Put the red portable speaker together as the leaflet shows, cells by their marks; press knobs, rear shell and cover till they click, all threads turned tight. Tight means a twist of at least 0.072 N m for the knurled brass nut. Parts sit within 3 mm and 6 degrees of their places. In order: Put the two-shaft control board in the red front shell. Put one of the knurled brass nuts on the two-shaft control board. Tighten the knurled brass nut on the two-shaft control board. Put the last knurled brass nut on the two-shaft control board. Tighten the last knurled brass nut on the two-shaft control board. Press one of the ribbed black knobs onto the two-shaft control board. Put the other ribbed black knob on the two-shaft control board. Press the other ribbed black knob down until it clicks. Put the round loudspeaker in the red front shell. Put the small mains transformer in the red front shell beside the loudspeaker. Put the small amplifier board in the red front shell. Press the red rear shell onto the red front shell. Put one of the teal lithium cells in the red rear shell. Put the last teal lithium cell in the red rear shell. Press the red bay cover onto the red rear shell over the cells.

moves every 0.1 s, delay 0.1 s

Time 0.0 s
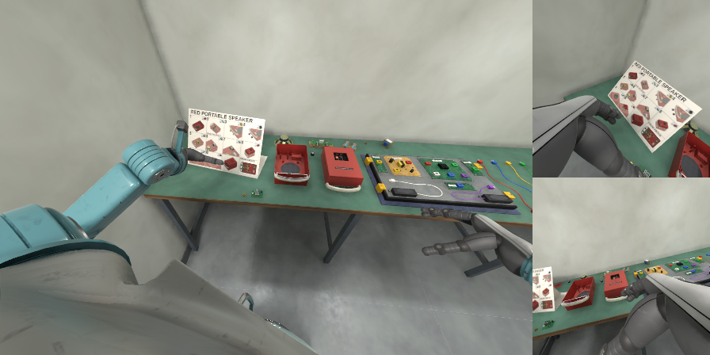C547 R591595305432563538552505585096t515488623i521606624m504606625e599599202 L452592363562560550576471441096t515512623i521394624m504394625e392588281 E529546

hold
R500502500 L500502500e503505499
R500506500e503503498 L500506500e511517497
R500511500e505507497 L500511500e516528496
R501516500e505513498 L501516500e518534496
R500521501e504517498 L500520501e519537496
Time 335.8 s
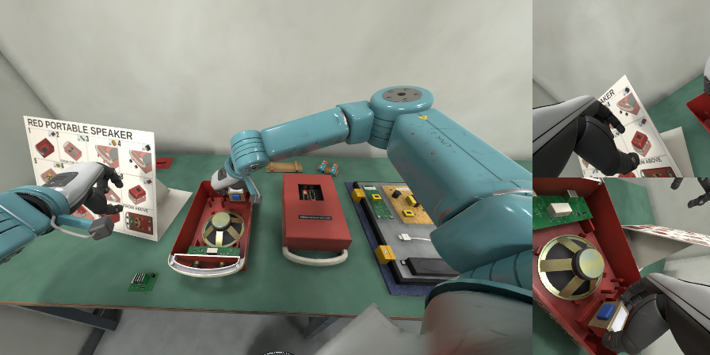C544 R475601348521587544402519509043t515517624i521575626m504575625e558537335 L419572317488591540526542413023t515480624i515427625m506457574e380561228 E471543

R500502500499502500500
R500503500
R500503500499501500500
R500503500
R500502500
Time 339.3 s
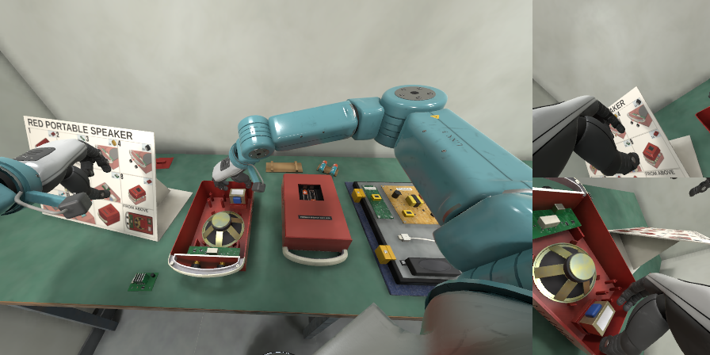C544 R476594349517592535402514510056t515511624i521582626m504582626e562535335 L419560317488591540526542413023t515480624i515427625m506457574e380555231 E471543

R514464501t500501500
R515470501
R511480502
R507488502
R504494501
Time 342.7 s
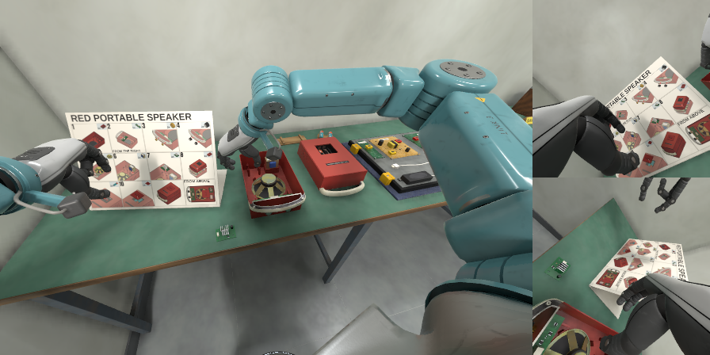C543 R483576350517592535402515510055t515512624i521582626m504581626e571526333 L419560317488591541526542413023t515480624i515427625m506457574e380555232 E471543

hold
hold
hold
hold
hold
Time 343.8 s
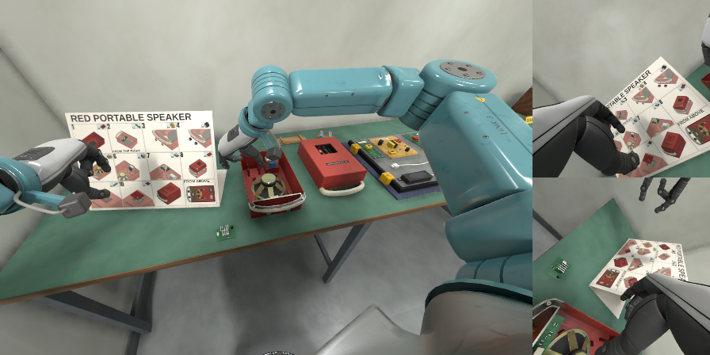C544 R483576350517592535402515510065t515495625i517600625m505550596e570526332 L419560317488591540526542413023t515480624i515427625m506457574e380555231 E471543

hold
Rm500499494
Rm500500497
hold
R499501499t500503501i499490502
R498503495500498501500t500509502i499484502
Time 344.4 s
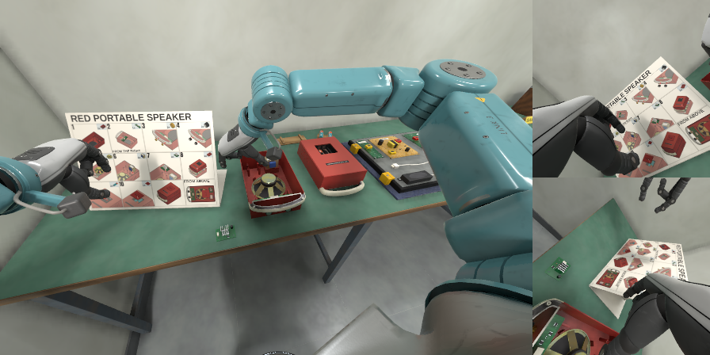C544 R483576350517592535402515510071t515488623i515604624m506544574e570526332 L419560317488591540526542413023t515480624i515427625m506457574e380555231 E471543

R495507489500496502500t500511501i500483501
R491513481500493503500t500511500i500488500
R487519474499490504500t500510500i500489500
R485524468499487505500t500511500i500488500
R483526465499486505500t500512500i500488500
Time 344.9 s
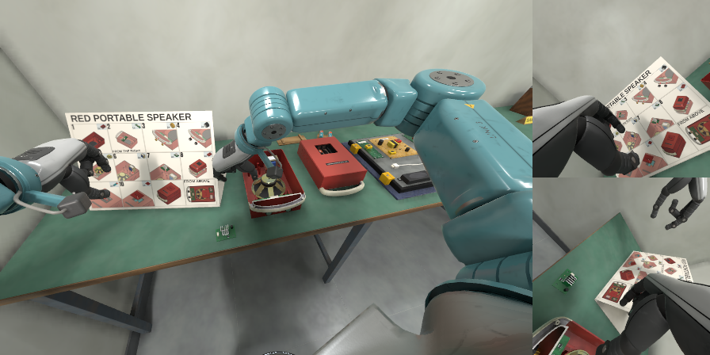C544 R478583340508593536400510498046t515503624i515583625m506544574e570530333 L419560317488591540526542413023t515480624i515427625m506457574e380555231 E471543

R483527464498486505500t500511500i500495500
R484527468498487505500t500510500i500496500
R487527475498489504500t500505500i500499500e491516502
R490526484499492503500t500506499i501489498m500500499e494514502
R494523493499496502500t500501500i500498500m500500501e496513501
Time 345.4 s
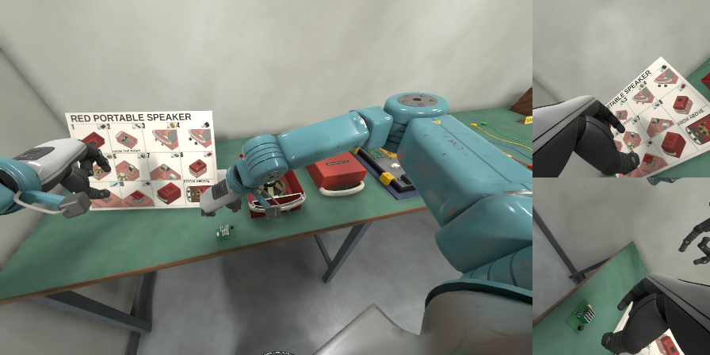C544 R469597324493594534403501475027t515517625i515574625m506544574e565539334 L419560317488591540526542413023t515480624i515427625m506457574e380555231 E471543

R497520499t500502500i500498500m500500501
R499514501t501513498i501490498m500500499
R500508501t500503500i500502500m501500500
Rm501500500
Rm500500501
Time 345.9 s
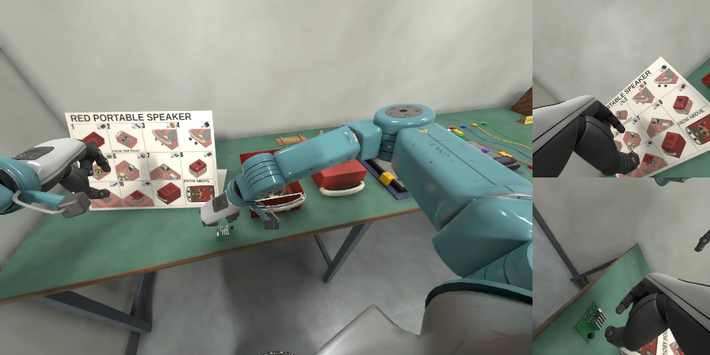C544 R468605323491594533404500473015t516525624i516567624m507543574e563544335 L419560317488591540526542413023t515480624i515427625m506457574e380555231 E471543

hold
hold
R500503500
R500506500
R501511500
R501515500
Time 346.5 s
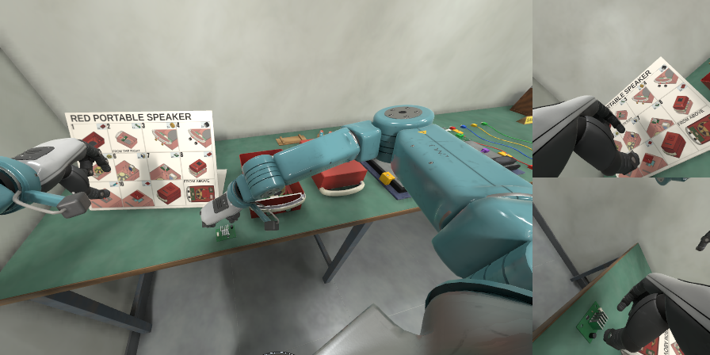C544 R468606323491594533404500473021t515522624i516572625m506543574e563545335 L419560317488591540526542413023t515480624i515427625m506457574e380555231 E471543

R500516500
R500514500
R500510500
R500505500
R500502499
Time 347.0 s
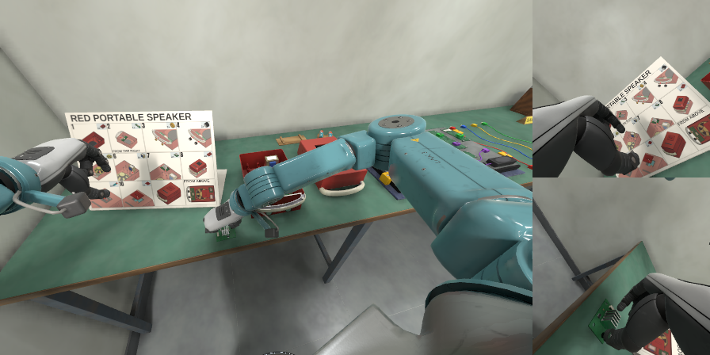C544 R468613323491594533404500473021t515522624i516572625m506543574e563549334 L419560317488591540526542413023t515480624i515427625m506457574e380555231 E471543

hold
R500500500
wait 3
Rt500506500i500496500
hold
hold
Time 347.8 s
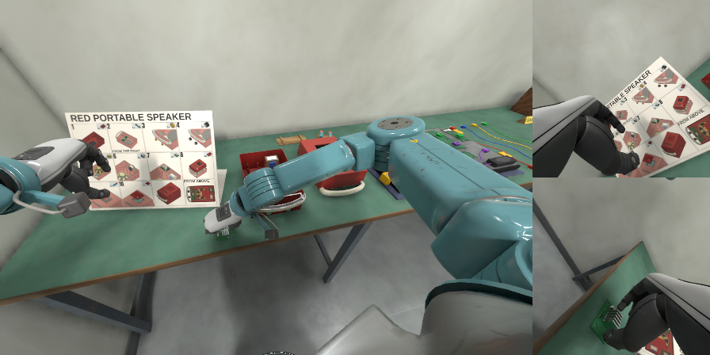C544 R468614323491594533404500473020t515523624i516572625m506543574e563550334 L419560317488591540526542413023t515480624i515427625m506457574e380555231 E471543

Rt500504500i500496500
Rt500504500
Rt500504500i500496500
Rt500504500i500496500
Rt500501500i500496500
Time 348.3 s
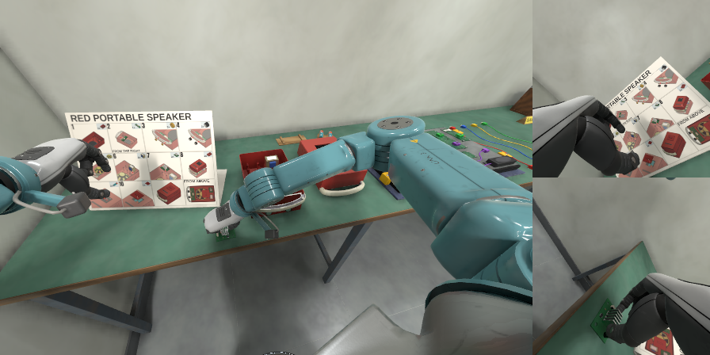C544 R468614323491594533404500473010t515530624i516566625m506543574e563550334 L419560317488591540526542413023t515480624i515427625m506457574e380555231 E471543

Rt500503499i500498499
Rt501509497i501492497m500500498
Rt501515495i501487496m500500497
Rt501515495i502486496
Rm500500497
Rm500500497
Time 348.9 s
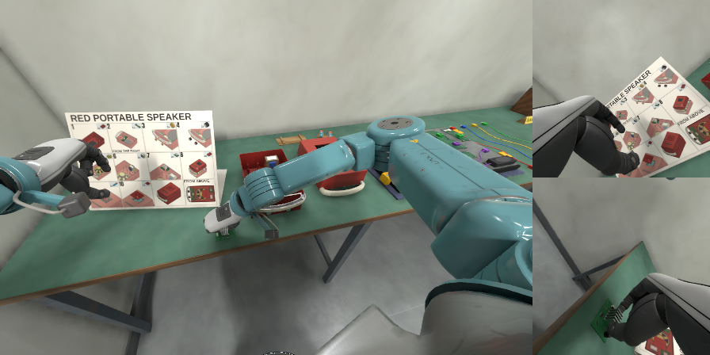C544 R468614323491594533404500473007t515532624i515564625m506544572e563550334 L419560317488591540526542413023t515480624i515427625m506457574e380555231 E471543

Rm500500497
Rm500500497
hold
R500499500m500500497
R500497500
R500493500m500500497
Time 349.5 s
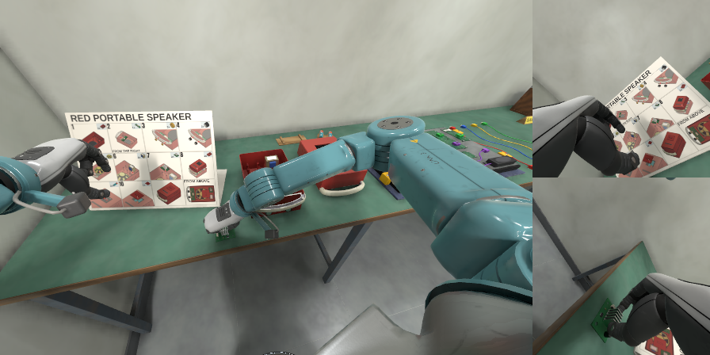C544 R468614323491594533404500473007t515533624i516564625m507544567e563550334 L419560317488591540526542413023t515480624i515427625m506457574e380555231 E471543

R500488500
R500482502
R500475505t501513496m500501498
R501469513e505477500
R502465522e507474499
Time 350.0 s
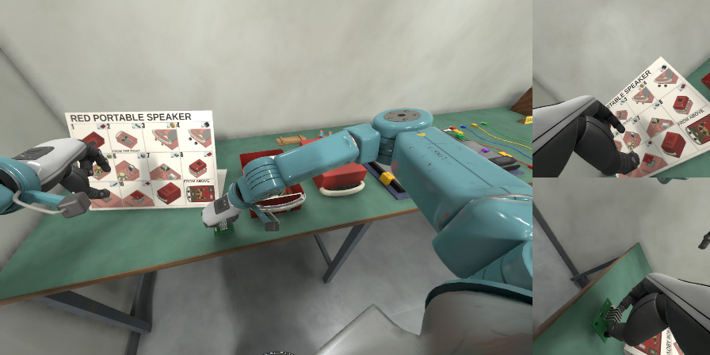C544 R468606324491594533404500473007t515533624i516564625m507544564e564545334 L419560317488591540526542413023t515480624i515427625m506457574e380555231 E471543

R502465531500501500500e509476499
R503467538e509480498
R504470544500501501500
R506473547500501501500
R508480549
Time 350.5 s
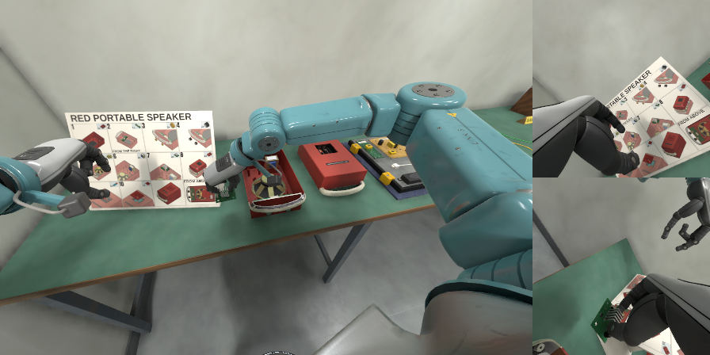C544 R470588341491594533403499474007t515533624i516564625m507545563e568534334 L419560317488591541526542413023t515480624i515427625m506457574e380555231 E471543

R509487551500501500500
R511493551
R514497551500501500500
R516502550
R519508549501501500500e493508502
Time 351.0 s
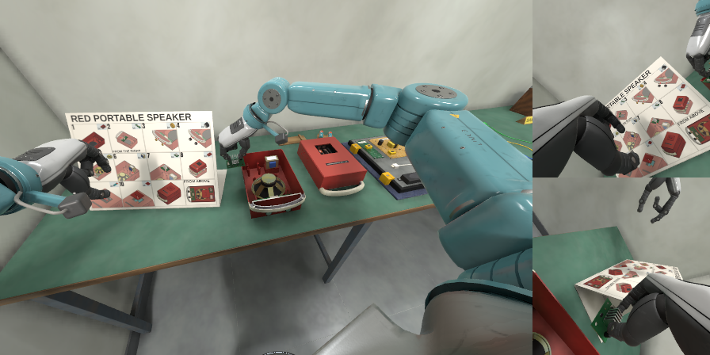C544 R475582368491594532403499476007t515533624i516564625m507545563e568535334 L419560317488591540526542413023t515480624i515427625m506457574e380555231 E471543

R520515543501501500500e494509501
R520521534
R517527523501501500500
R511529512
R505525505
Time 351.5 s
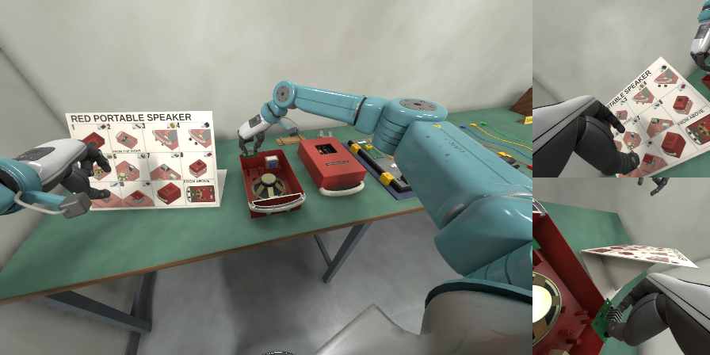C544 R485591389491594532403498477007t515533624i516564625m507545563e565542334 L419560317488591540526542413023t515480624i515427625m506457574e380555231 E471543

R501518502
R500512500
R500507499500500500500
R500504500
hold
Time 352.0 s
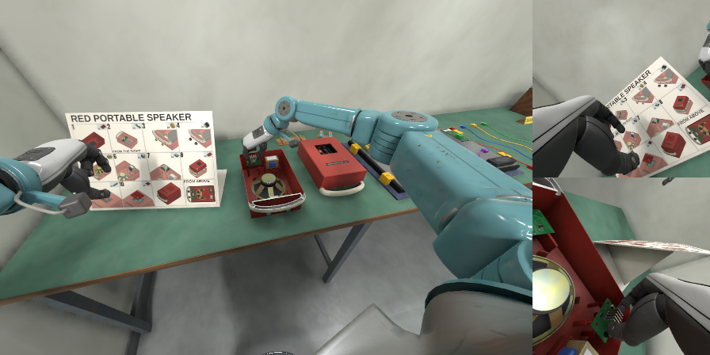C544 R486600390491594533403498477007t515533624i516564625m507545563e565547334 L419560317488591540526542413023t515480624i515427625m506457574e380555231 E471543

hold
hold
R499501499
R499502499500501501500
R499504499
R499503499
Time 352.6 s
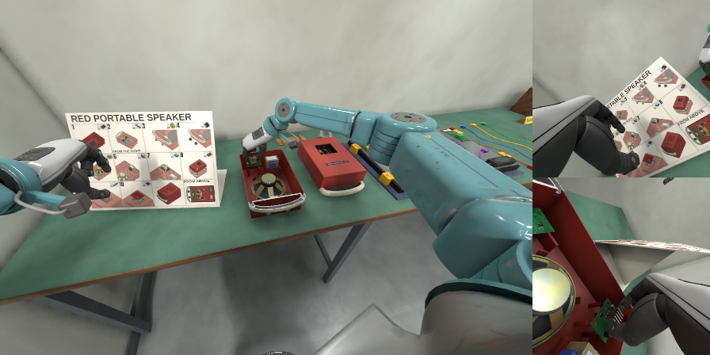C544 R486601390490594533402498478007t515533624i516564625m507545563e565547334 L419560317488591540526542413023t515480624i515427625m506457574e380555231 E471543

R499502499
R500500500501500500500
R500500500
hold
hold
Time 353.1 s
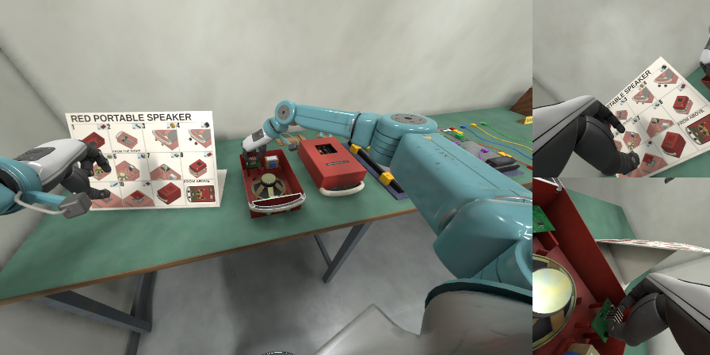C544 R486602389490594534402498478007t515533624i516564625m507545563e565548334 L419560317488591540526542413023t515480624i515427625m506457574e380555231 E471543

R500501500
R501502501
R501503501
R500504500
R500504500
R500504500
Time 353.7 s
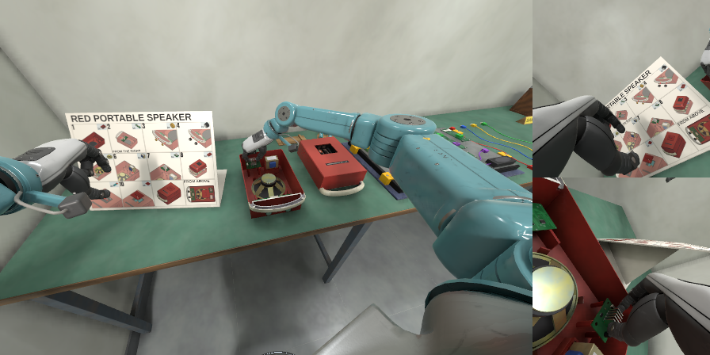C544 R486603390490594534402498478007t515533624i516564625m507545563e565548334 L419560317488591540526542413023t515480624i515427625m506457574e380555231 E471543

R500504500
R500503500
hold
R500501500
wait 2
Rt501506498i501492498
R500500500t501500500i500499500
R500498500t500499500i500501500
R500495500t500499500i500502500
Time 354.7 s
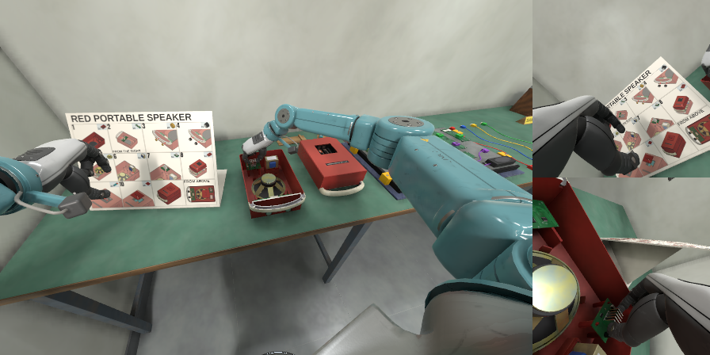C544 R486604390490594534402498478009t515531624i516565625m507545563e565549334 L419560317488591540526542413023t515480624i515427625m506457574e380555231 E471543

R500488500t500498500i500502500e502491501
R500479500t500498500i500503500e503487501
R500471500t500496500i500504500e502485501
R500468500t500495500i500502500m500499505e502485500
R501474500t500495500m500498507
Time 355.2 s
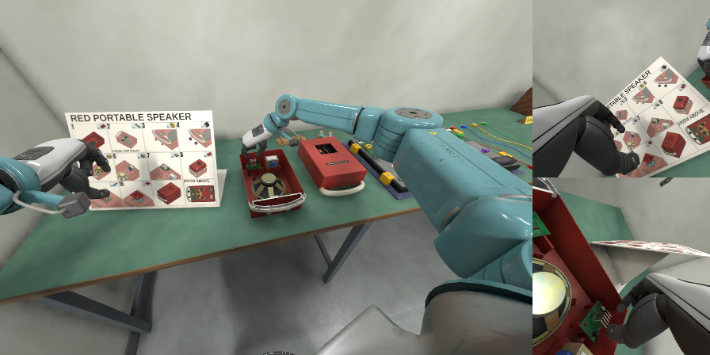C544 R486596389490594534402498478013t515529624i516569625m507545563e566544334 L419560317488591540526542413023t515480624i515427625m506457574e380555231 E471543

R500484500m500499509
R500492501i499501500
Rm500501504
Rm500500502
Rm500500502
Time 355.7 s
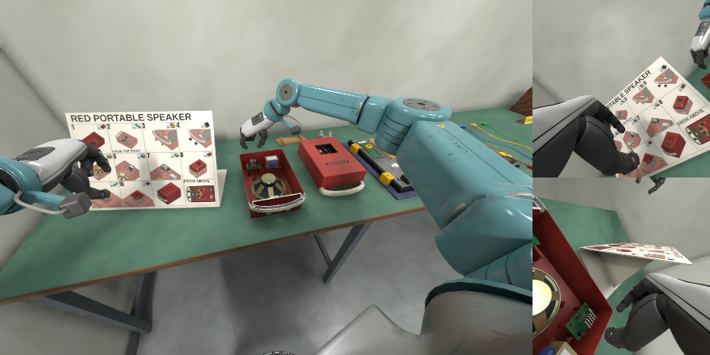C544 R486588390490594534402498478018t515524624i515570625m507543573e566541334 L419560317488591540526542413023t515480624i515427625m506457574e380555231 E471543

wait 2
Rt500497501i500503500m499501501
Rt500484502i500519499m499503509
Rt499464498i501537494m497527535
Rt500451488i502549485m497564539
Rt500457483i503541483m498580523
